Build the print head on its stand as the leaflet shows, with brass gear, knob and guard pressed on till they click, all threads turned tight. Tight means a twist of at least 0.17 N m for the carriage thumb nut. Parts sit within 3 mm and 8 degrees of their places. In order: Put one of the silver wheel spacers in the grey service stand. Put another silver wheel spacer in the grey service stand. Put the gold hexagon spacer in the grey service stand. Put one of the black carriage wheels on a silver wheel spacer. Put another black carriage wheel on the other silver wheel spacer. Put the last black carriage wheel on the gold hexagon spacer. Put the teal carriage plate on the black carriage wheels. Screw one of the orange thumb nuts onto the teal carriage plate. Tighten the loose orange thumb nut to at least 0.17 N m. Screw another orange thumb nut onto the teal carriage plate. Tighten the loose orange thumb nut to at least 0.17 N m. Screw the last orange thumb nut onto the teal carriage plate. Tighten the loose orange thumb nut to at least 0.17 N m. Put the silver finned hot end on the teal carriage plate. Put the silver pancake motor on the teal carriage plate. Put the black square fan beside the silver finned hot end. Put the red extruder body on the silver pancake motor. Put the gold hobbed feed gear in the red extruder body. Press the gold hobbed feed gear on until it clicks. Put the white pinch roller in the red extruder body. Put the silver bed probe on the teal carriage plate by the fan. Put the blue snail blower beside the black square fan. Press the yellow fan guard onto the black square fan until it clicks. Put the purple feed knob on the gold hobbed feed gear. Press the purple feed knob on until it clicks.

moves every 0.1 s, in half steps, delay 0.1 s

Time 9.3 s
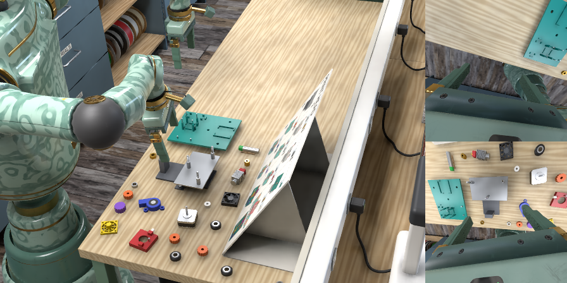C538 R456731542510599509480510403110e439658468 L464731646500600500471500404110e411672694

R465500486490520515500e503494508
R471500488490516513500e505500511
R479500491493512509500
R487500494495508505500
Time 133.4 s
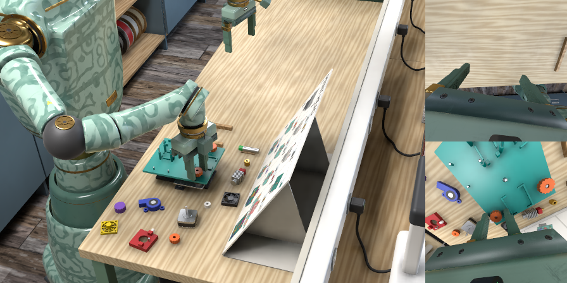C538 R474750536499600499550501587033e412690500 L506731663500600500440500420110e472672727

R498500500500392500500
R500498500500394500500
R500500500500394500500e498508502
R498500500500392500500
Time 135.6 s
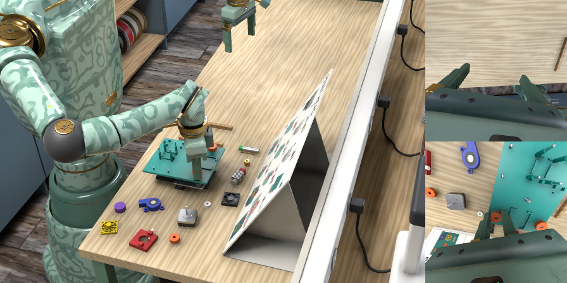C538 R474750536499600500507500600024e412691500 L506731663500600500440500420110e472672727

R500498500500610500500
R500498498500610500500
R500498498498610500500
R500498498498610500500
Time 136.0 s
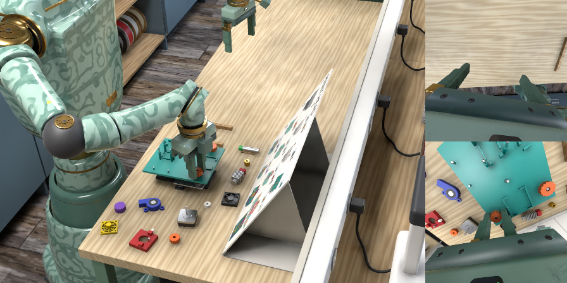C538 R474750536499600500570501571024e412688500 L506731663500600500440500420110e472672727

R500498498500608500500
R500498498500608500500
R500498498498610500500
R500498498498610500500
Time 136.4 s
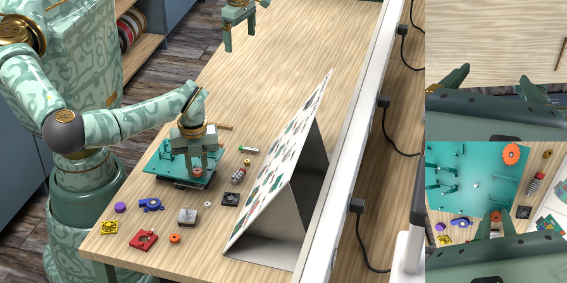C538 R474750536499600500599501488024e413684500 L506731663500600500440500420110e472672727

R498498498500608500500
R498498498500608500500
R498498498498610500500
R498498498498610500500
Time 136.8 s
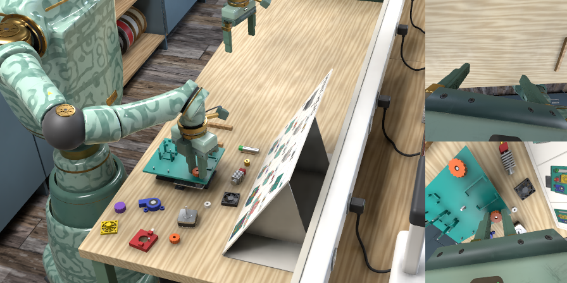C538 R474750536500600500560500420024e414681499 L506731663500600500440500420110e472672727

R498498498500608500500
R498498500500608500500
R498498500500610500500
R498498500500610500500
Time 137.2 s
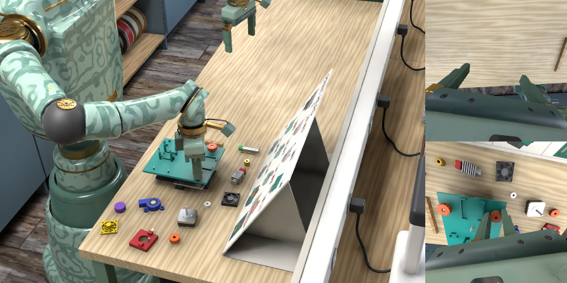C538 R474750536500600500483500401024e414678499 L506731663500600500440500420110e472672727

R498498500500608500500
R498498500500608500500e508476503
R498498500500610500500
R498498502500610500500
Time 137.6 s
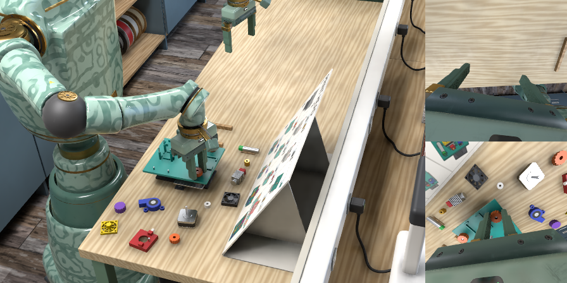C538 R474750536499600499417499444024e416674500 L506731663500600500440500420110e472672727

R498496502500608500500
R500496502500608500500
R500496502500602500510
R500496502500566500500
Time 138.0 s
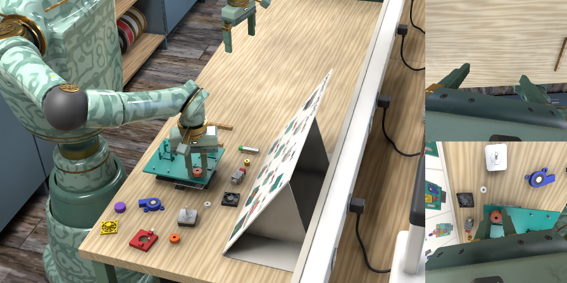C538 R474750536499600499402499519032e417670501 L506731663500600500440500420110e472672727

hold
hold
hold
hold
hold
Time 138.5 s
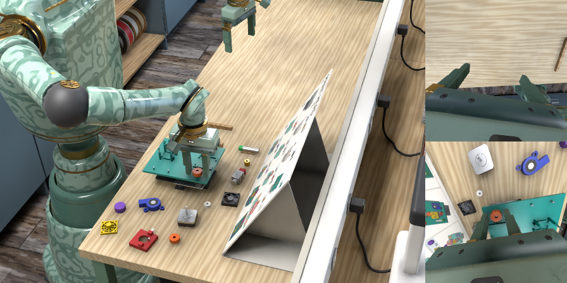C538 R474750536499600499404499530034e417669501 L506731663500600500440500420110e472672727

R500500500500456500500
R498500500500410500500
R498500500500392500500
R498500500500392500500
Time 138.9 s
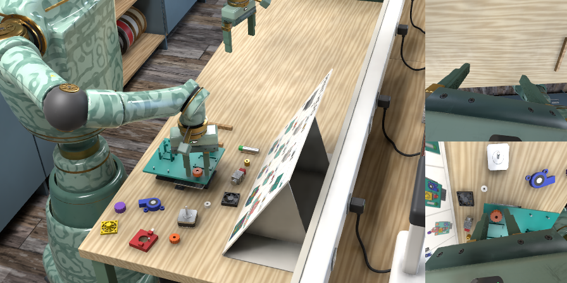C538 R474750536499600499402499478034e416672500 L506731663500600500440500420110e472672727

R498500500500392500500
R500498500500390500500
R500498500500390500500
R500500500500392500500
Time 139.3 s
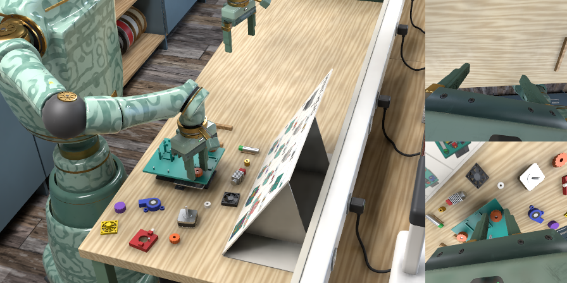C538 R474750536499600499449499414034e415676500 L506731663500600500440500420110e472672727

R498500500500392500500
R498500500500390500500
R500500500500390500500
R500500500500392500500
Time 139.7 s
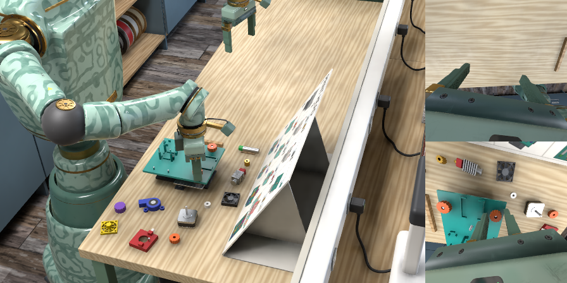C538 R474750536499600500527500404034e414680499 L506731663500600500440500420110e472672727

R498498502498392500500
R498498502498392500500
R498500500500390500500
R500500500500390500500
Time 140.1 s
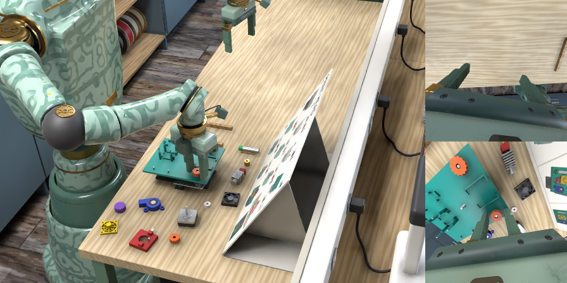C538 R474750536499600500588500453034e413683499 L506731663500600500440500420110e472672727

R500500500500392500500
R500500500500392500500
R498500500500392500500
R498498500500390500500e498508502
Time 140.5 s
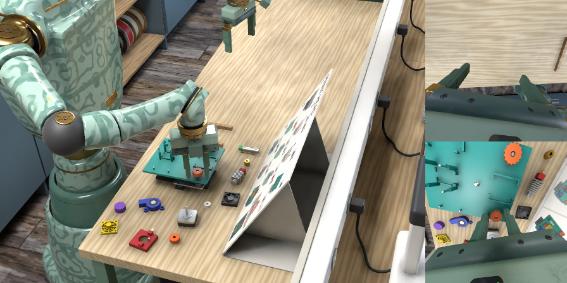C538 R474750536499600500595501531034e412687500 L506731663500600500440500420110e472672727

R498500500500390500500
R500498500500392500500
R500500502500392500500
R500500502500390500500
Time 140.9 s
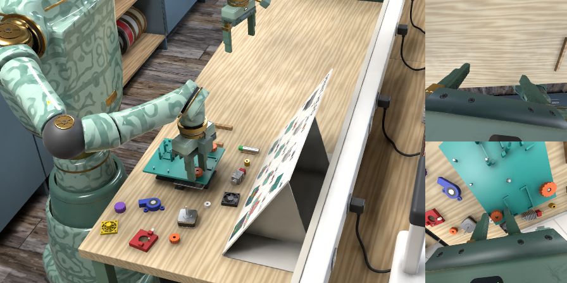C538 R474750536499600500552501585034e412689500 L506731663500600500440500420110e472671727

R498500500500390500500
R498498500500392500500
R500498500500392498500
R500500500500392498500
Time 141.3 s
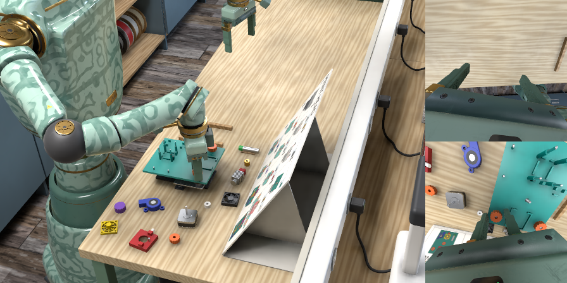C538 R474750536499600499465500594034e411693501 L506731663500600500440500420110e472671727

R498500500500392500500
R498500500500398500500
R500500500500436500500
R500498500500476500500
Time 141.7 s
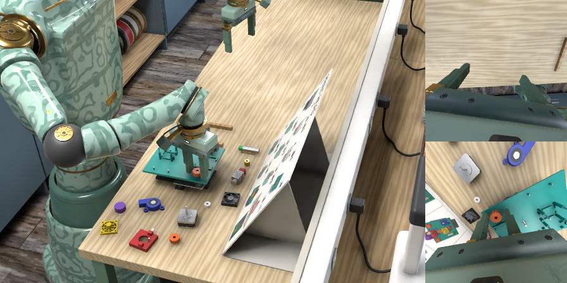C538 R474750536499600499414500551034e411696502 L506731663500600500440500420110e472671727

hold
R498500500500500500478
R498500500
hold
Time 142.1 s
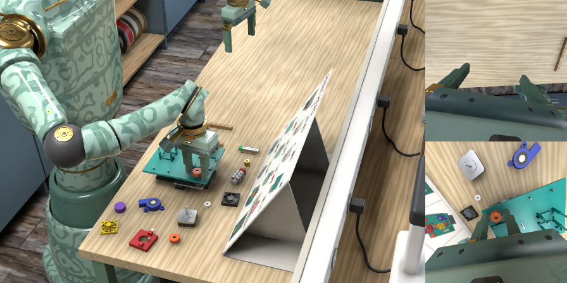C538 R474750536499600500413500549023e411696502 L506731663500600500440500420110e472671727

hold
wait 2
R500498500500546500500
R500498500500590500500
R500498500500608500500
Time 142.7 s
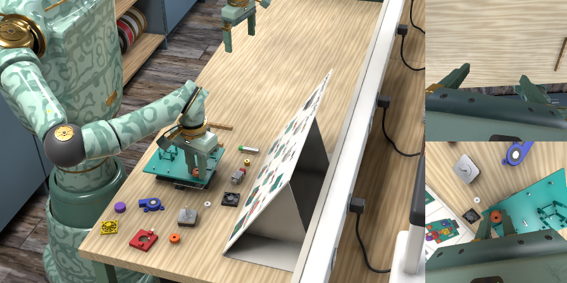C538 R474750536499600500433500574022e411694501 L506731663500600500440500420110e472671727

R500498500500608500500
R500498500500610500500
R500498500500610500500
R500498500500608500500
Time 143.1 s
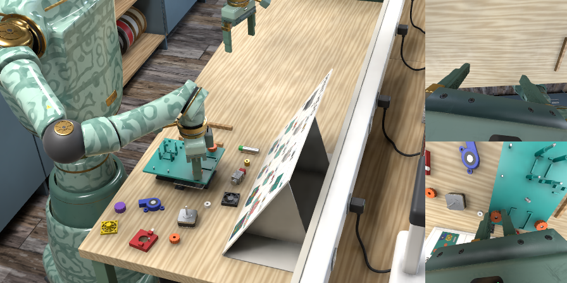C538 R474750536499600500508500600022e412691501 L506731663500600500440500420110e472671727

R500498500500608500500
R500498498500610500500
R500498498500610500500
R500498498500608500500
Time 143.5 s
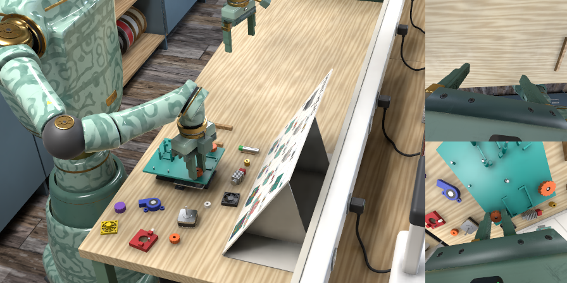C538 R474750536499600500577501563022e412688500 L506731663500600500440500420110e472671727

R500498498500608500500
R500498498500610500500
R500498498500610500500
R500498498500610500500
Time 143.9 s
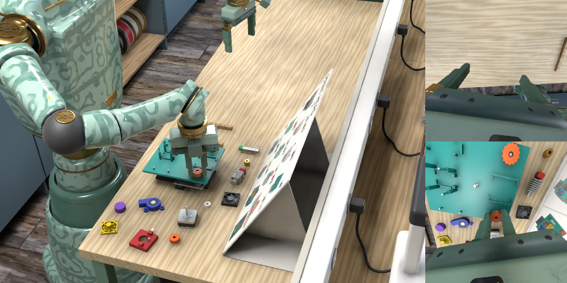C538 R474750536499600500600501498022e413686500 L506731663500600500440500420110e472671727

R498498498500610500500
R498498498498608500500
R498498498498608500500
R498496498500610500500
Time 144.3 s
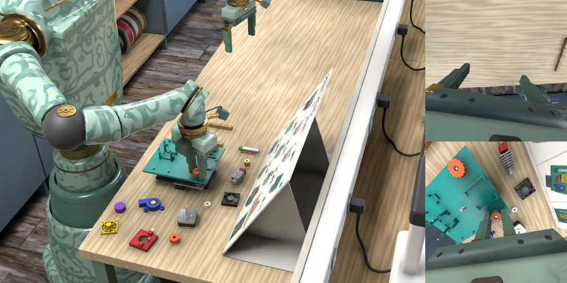C538 R474750536499600500560500420022e414682500 L506731663500600500440500420110e472671727

R498496500500610500500e504476498
R498496500500608500500
R498496500500608500500
R498496500500610500500
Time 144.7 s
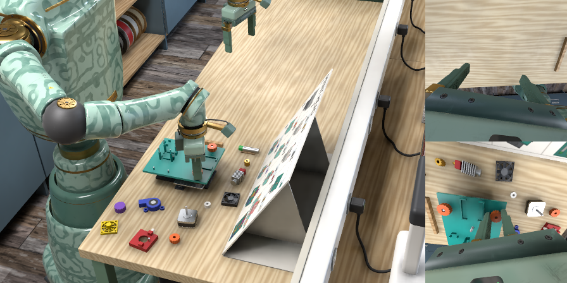C538 R474750536499600500483500401022e415678499 L506731663500600500440500420110e472672727

R498496500498610500500
R498496500498608500500
R498496500500608500500
R498496500500610500500
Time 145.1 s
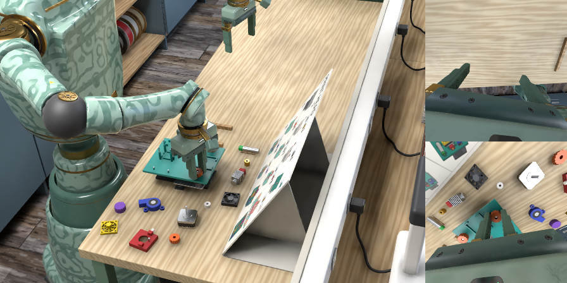C538 R474750536499600500417499444022e415674500 L506731663500600500440500420110e472672727

R498496502500610500500
R500496502500608500500
R500496502500602500511
R500496502500564500500
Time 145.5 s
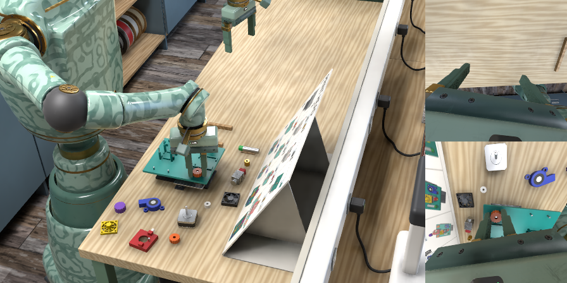C538 R474750536499600500401499511022e416671500 L506731663500600500440500420110e472672727

R500496502500524500500
R498500500
hold
hold
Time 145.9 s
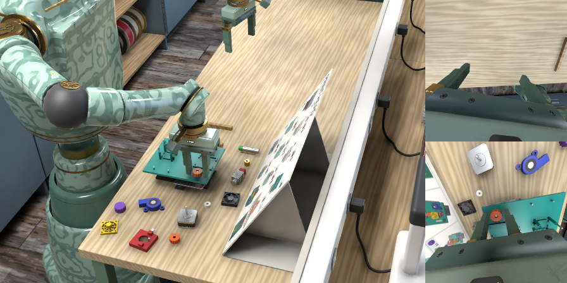C538 R474750536499600500405499530033e417670501 L506731663500600500440500420110e472672727

hold
R500500500498454500500
R498500500500410500500
R498498500500392500500
R498498500500390500500
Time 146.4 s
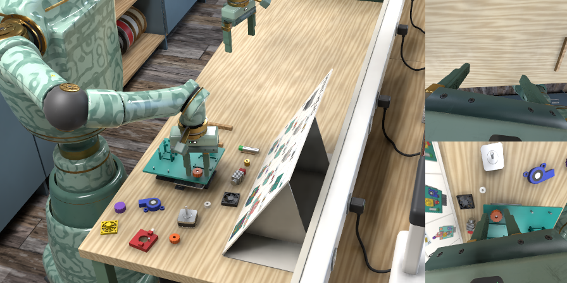C538 R474750536499600500401499489033e416672500 L506731663500600500440500420110e472672727

R500500500500390500500
R500500500500392500500
R500498500500392500500
R498500500500390500500
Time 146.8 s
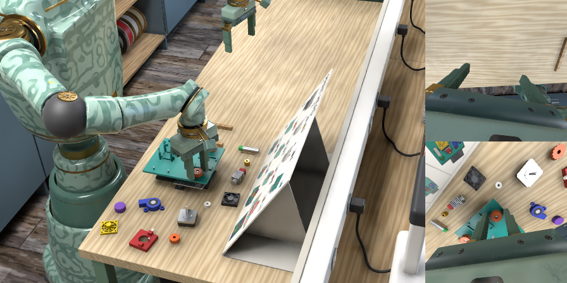C538 R474750536499600500440499420033e415676500 L506731663500600500440500420110e472672727

R498500500500390500500
R498500500500392500500
R500498502500392500500
R500498502500392500500e500508502
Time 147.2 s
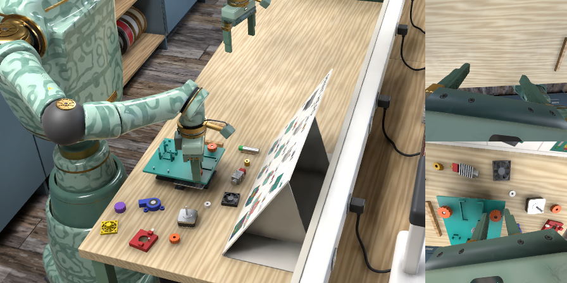C538 R474750536499600500516500401033e414680499 L506731663500600500440500420110e472672727

R498500500498390500500
R498500500500390500500
R500500500500392500500
R500500500500392500500
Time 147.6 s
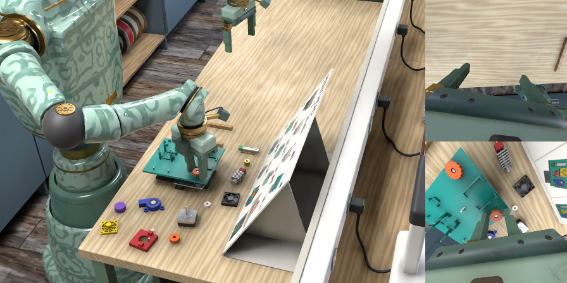C538 R474750536499600500577500436033e413682499 L506731663500600500440500420110e472671727

R500498500500390500500
R498498500500390500500
R498500500500392500500
R500500500500392500500
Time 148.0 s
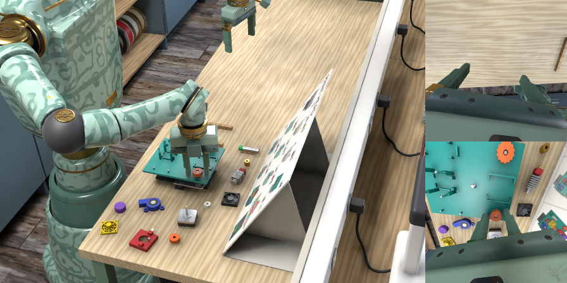C538 R474750536499600500599501512033e413685500 L506731663500600500440500420110e472671727

R500500500500390500500
R500500500500390498500
R498500502500392498500
R498498500500392500500
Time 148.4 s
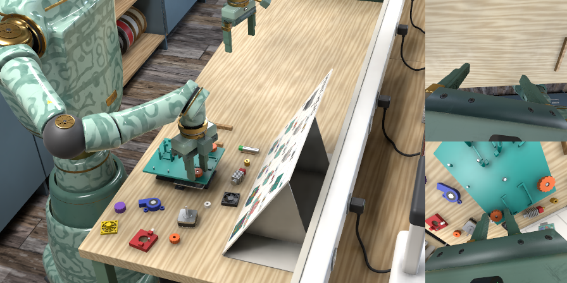C538 R474750536499600500552501586033e412690500 L506731663500600500440500420110e472671727

R498498500500392500500
R500498500500390500500
R498500500500390500500
R498500500500392500500
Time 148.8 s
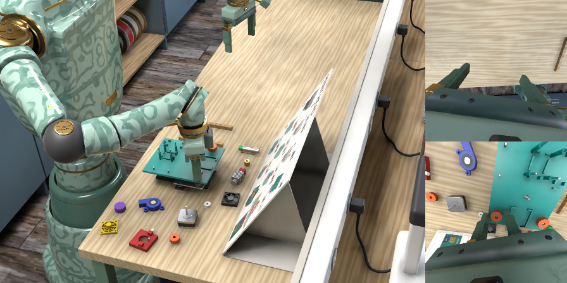C538 R474750536499600500474500596033e411693501 L506731663500600500440500420110e472671727

R498500500500392500500
R500500500500398500500
R500500500500436500500
R500498502500476500500
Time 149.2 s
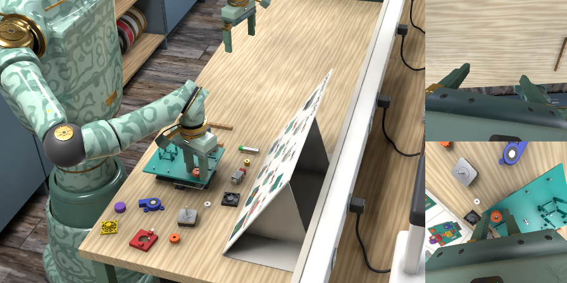C538 R474750536499600499415499553033e411696502 L506731663500600500440500420110e472671727

hold
R500500500500500500479
hold
hold
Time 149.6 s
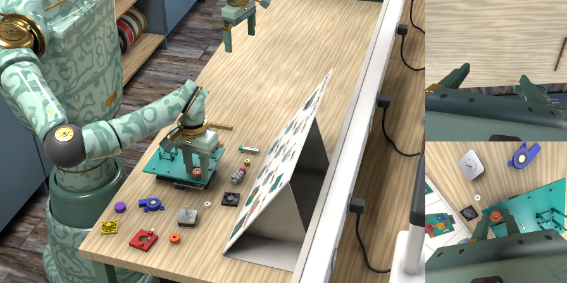C538 R474750536499600499413499549024e411696502 L506731663500600500440500420110e472671727

hold
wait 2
R498500500500546500500
R498500500500590500500
R500500500500608500500
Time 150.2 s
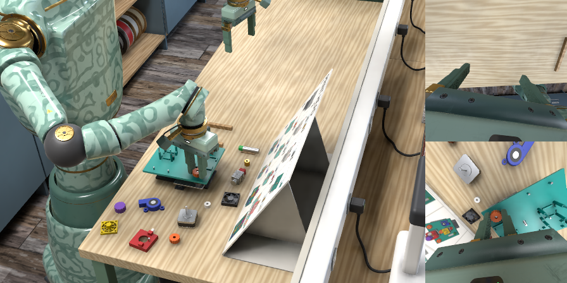C538 R474750536499600499433500574024e411695501 L506731663500600500440500420110e472671727

R500500500500608500500
R500498500500610500500
R500498500500610500500
R500498500500610500500
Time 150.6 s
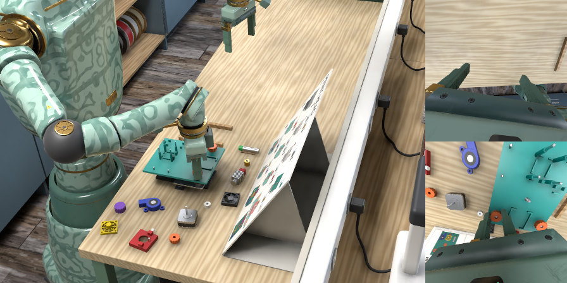C538 R474750536499600500507500600024e412691501 L506731663500600500440500420110e472671727

R500498500498608500500
R500498498498608500500
R500498498498610500500
R500498498498610500500
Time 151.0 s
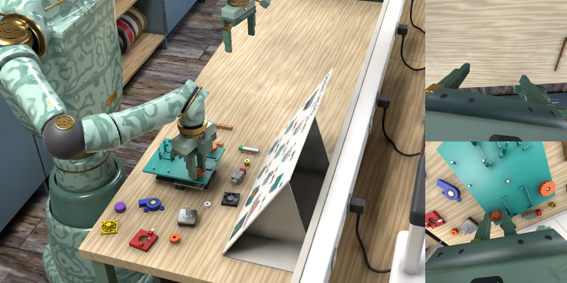C538 R474750536499600500577501563024e412688500 L506731663500600500440500420110e472671727

R500498498498608500500
R500498498498608500500
R500498498500610500500
R498498498500610500500
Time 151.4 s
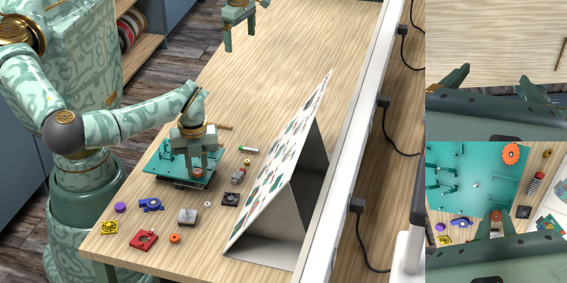C538 R474750536499600500600501498024e413686500 L506731663500600500440500420110e472671727

R498498498500608500500
R498498498500608500500
R498498498500608500500e506476499
R498498500500610500500
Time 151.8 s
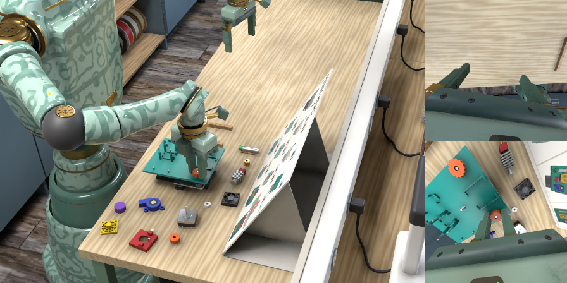C538 R474750536500600500568500426024e413683499 L506731663500600500440500420110e472671727

R498498500500610500500
R498498500500608500500
R498498500500608500500
R498498500500608500500
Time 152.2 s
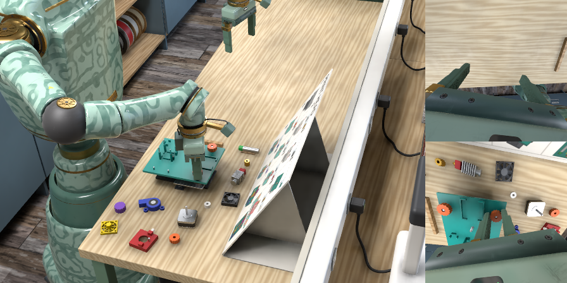C538 R474750536500600499483499401024e415677499 L506731663500600500440500420110e472672727

R498498500500610500500
R498496500500610500500
R498496500500608500500
R498496500500608500500
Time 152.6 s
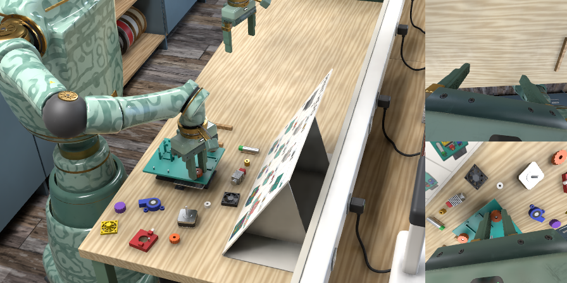C538 R474750536499600499423499436024e415675500 L506731663500600500440500420110e472672727

R500496502500610498500
R500496502500610498500
R500496502500602498510
R500496502500564498500
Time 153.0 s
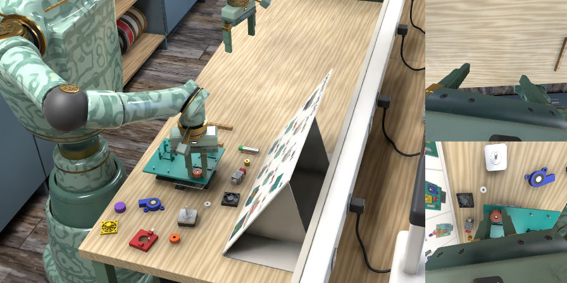C538 R474750536499600499402499520024e417670501 L506731663500600500440500420110e472672727

hold
hold
R498500498500500500500
hold
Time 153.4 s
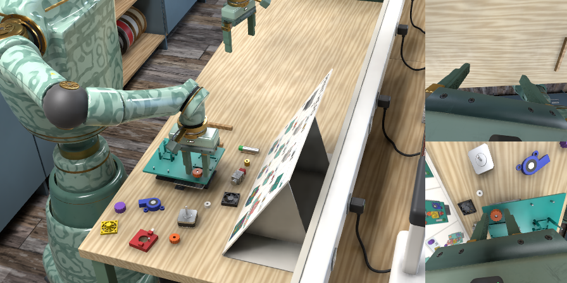C538 R474750536499600499405499530034e417670501 L506731663500600500440500420110e472672727

hold
hold
R500500500500456500500
R500500500500412500500
R498500500500396500500
